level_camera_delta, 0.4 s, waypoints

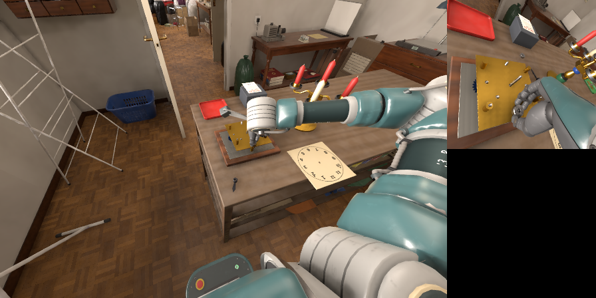R 116 422 393, 0 100 -1, 37 1 93, 17, tips 16 30 124, 24 63 125, 5 62 125, -10 43 56, -22 42 51. Base. Head -20 50. Camera 1353, 0 77 64, 100 0 0

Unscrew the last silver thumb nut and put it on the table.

R501499500501412501485t496513496i499494498m500495499r500500500l500500500 B500500500
